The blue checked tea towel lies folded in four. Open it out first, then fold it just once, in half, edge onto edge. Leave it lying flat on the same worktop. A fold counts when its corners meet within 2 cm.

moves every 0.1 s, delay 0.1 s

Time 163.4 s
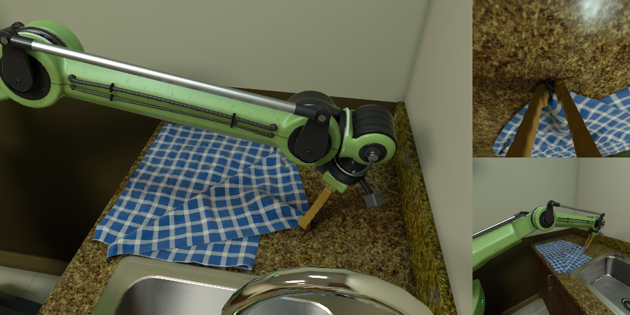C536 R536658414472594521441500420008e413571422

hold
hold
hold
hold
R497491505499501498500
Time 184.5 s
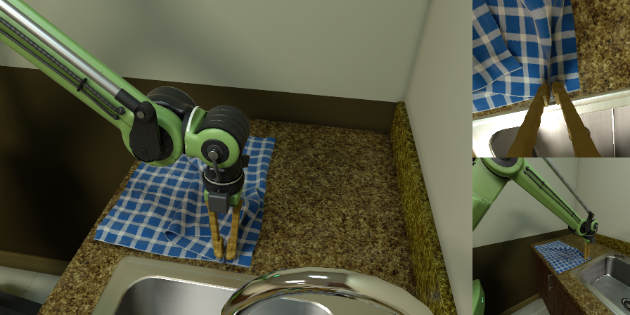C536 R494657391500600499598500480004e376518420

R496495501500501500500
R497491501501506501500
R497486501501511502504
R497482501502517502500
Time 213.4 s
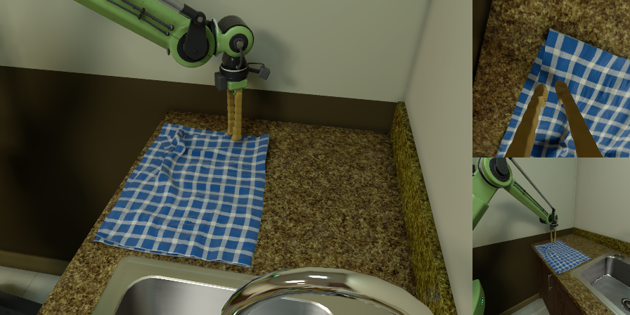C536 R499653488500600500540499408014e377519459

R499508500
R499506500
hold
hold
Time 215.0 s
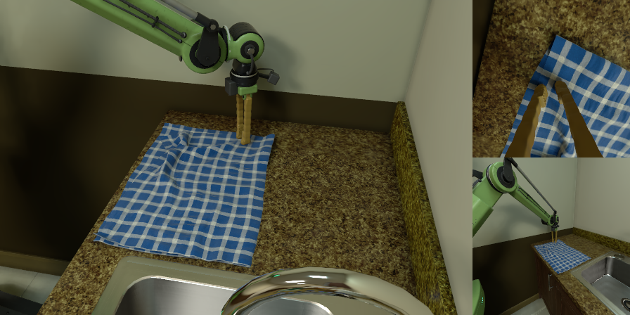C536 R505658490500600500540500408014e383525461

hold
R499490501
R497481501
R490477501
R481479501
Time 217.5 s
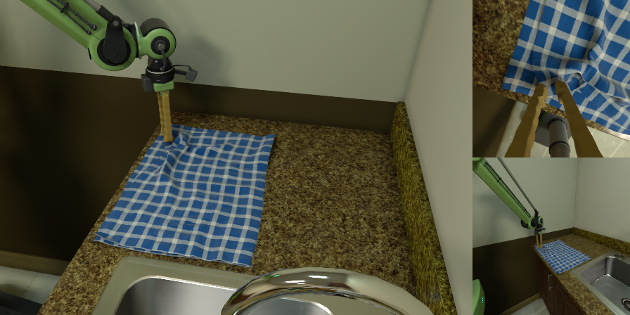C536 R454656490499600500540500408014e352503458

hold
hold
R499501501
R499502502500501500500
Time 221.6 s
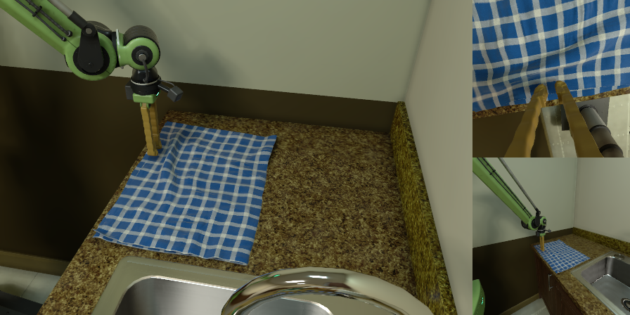C536 R449653471500600500483500401014e346498450

hold
R500503501
R500508501
R500508501
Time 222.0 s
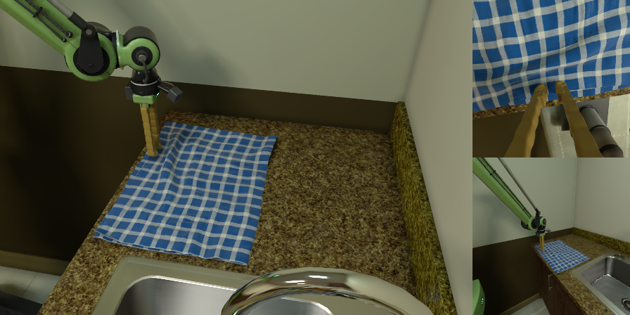C536 R449654472500600500483500401014e346499450

R500506501
hold
hold
hold
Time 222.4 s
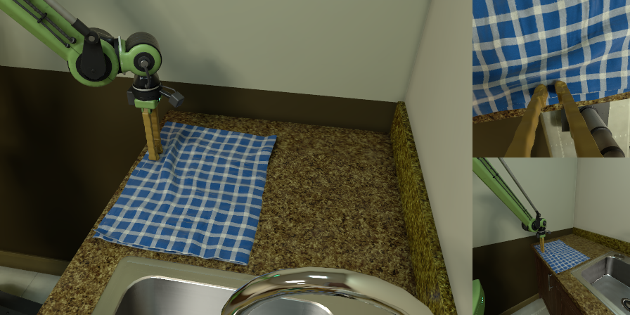C536 R449657472500600500483500401014e349500451

R498500500
R498502500
R494501501
R490499503
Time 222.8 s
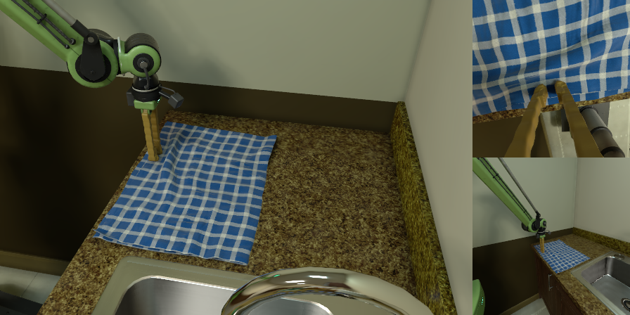C536 R449658472500600500483500401014e349500451

R487499503
R488498503
R493490502
R497483501500499500500
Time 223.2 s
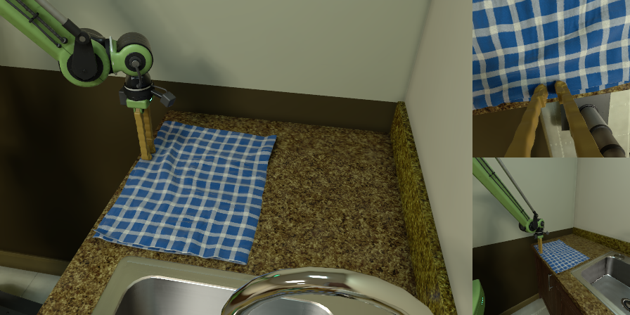C536 R444657473500600500483500401014e346499451

R498481500
R499483501
R499490501
hold
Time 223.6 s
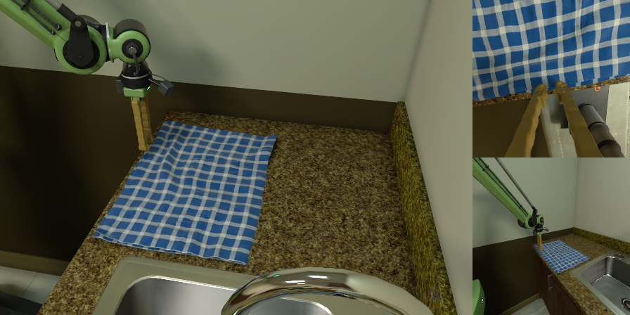C536 R444650473500600500484500401014e340496450

hold
R499499500
R499499499
R498499491500497500500
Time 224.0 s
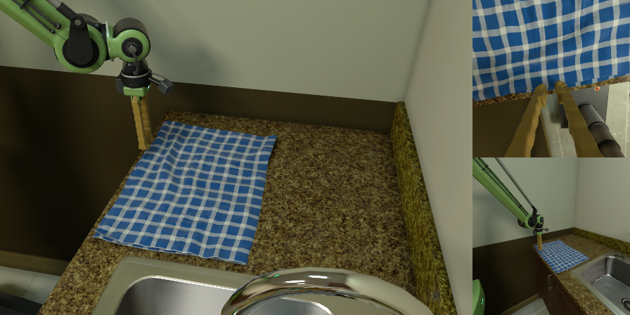C536 R444650473500600500484500401014e340496449

R496498481500494500497
R493497470500490499500
R492497461499487499500
R491497453499485500500
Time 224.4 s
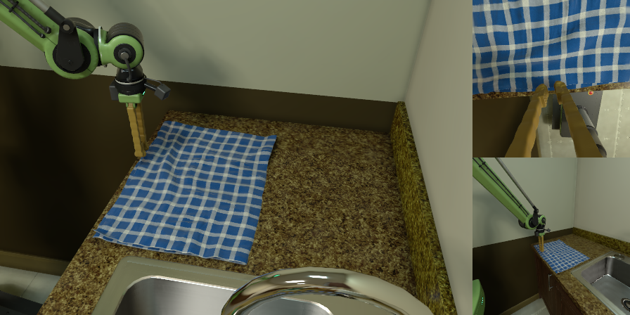C536 R442649463500600500495501400011e338495447

R491498447499483500497
R490497444499482500500
R489497444499481500500
R490497444499482500500
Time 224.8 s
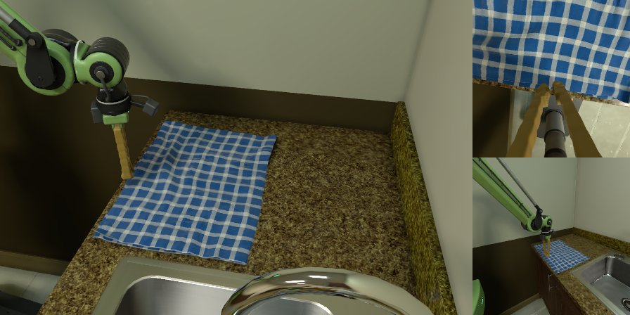C536 R438649439500600501521501402005e333493440

R490497444498482500495
R490497448498483500500
R491498454498485500500
R493503464499488500500
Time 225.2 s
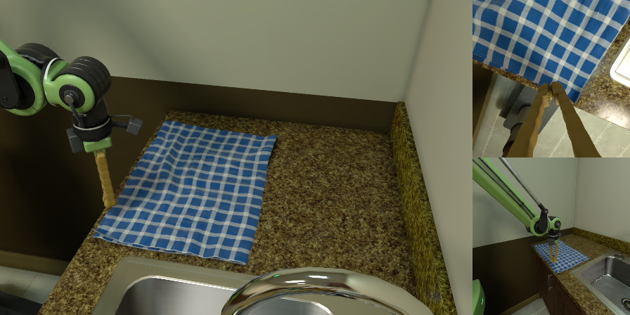C536 R434648416500600501546501411000e330493434

R494509474499492500500
R496516486498496500500
R497519495
R498516499
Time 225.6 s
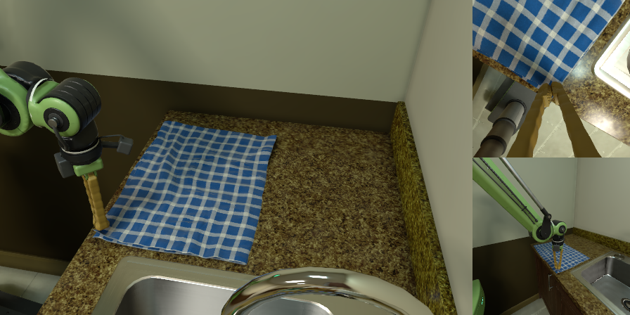C536 R432653406500600500555500417000e333494430

R498511499500500500513
R498505499
R498500500500500500520
R498499500
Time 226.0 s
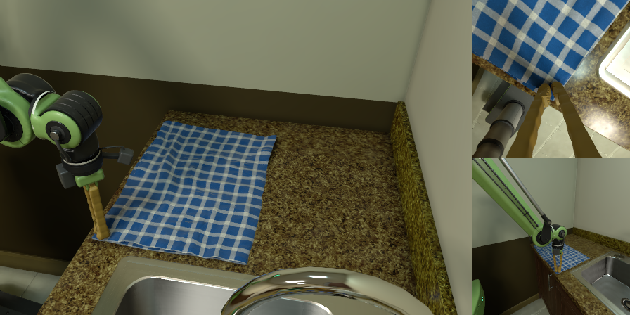C536 R432658406500600500555500417005e338495429

R498499500
R499499500
R499498501
R500492501
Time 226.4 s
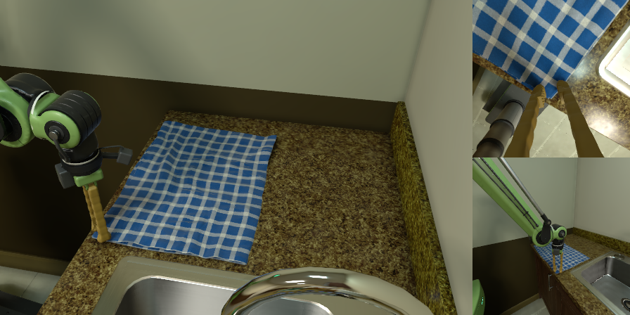C536 R431658406500600500555500417020e337495429

R500485501
R499480501
R499480500
R500483500
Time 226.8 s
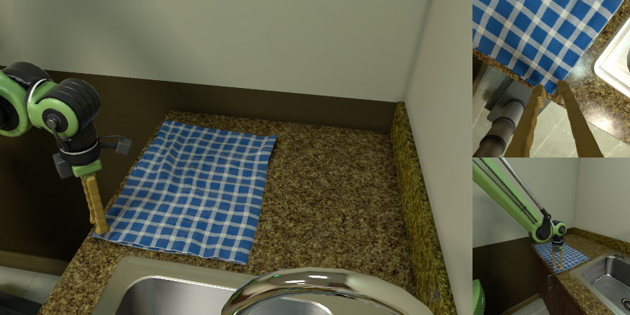C536 R432651406500600500555500417020e333494430

R500486501
R499491501
hold
hold
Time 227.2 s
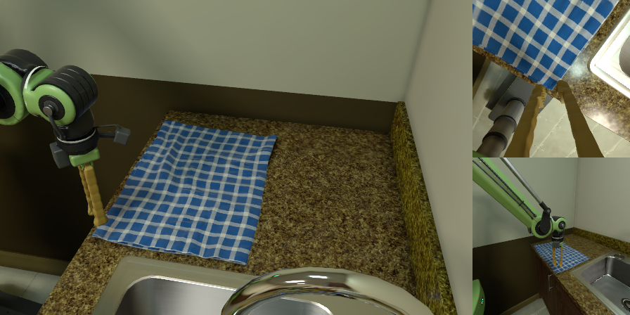C536 R432647406500600500555500417020e328492432

hold
R494491496500500500507
R488483491500500500521
R480474487
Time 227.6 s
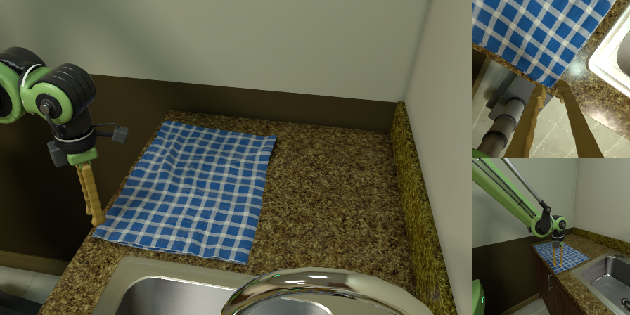C536 R430645405500600500555500417020e327492432

R477468485500500500535
R475466483
R476468483499500500531
R479471485
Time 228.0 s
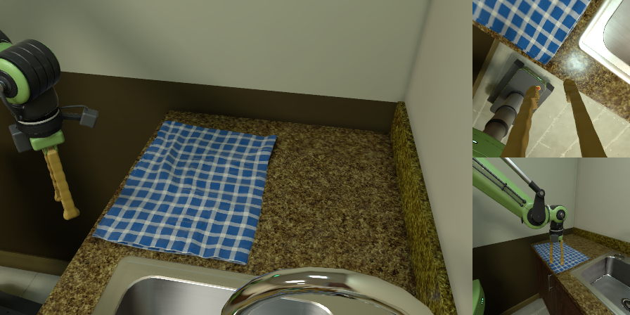C536 R421631398500600500555500416047e311489435

R482475487499500500519
R486480490
R489486493
R494492496
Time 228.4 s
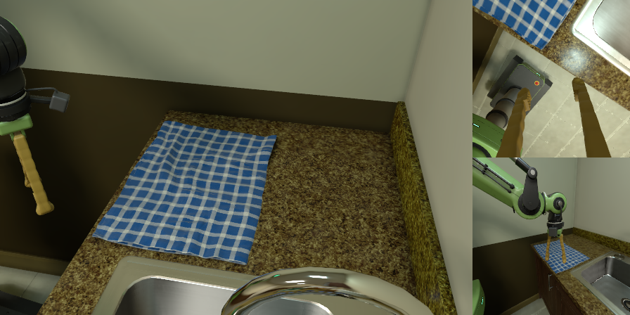C536 R414622393500600500555500416070e298488439

hold
hold
hold
hold
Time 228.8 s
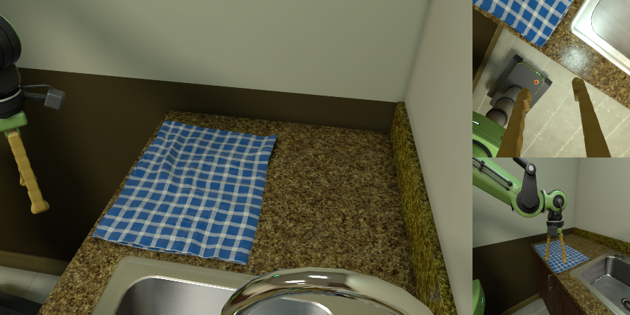C536 R413621392500600499555499417070e296488439

hold
hold
hold
hold
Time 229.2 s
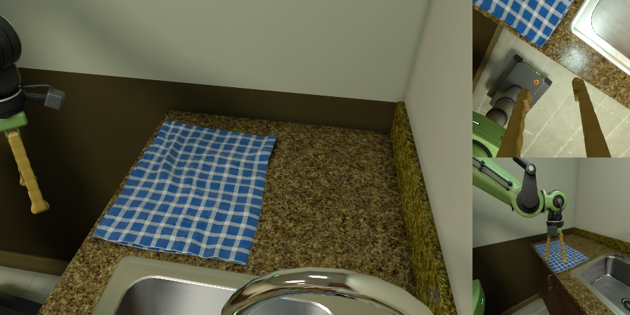C536 R413621392500600499555499417070e296488439

hold
hold
hold
hold
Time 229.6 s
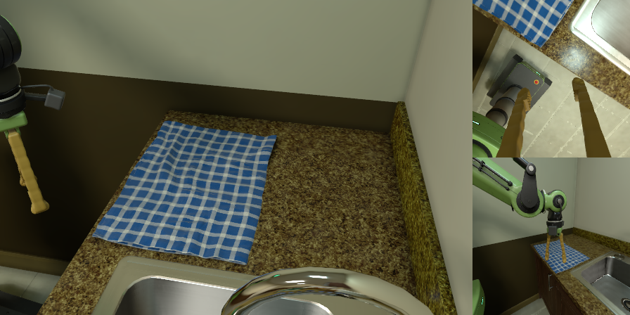C536 R413621392500600499555499417070e296488439

done
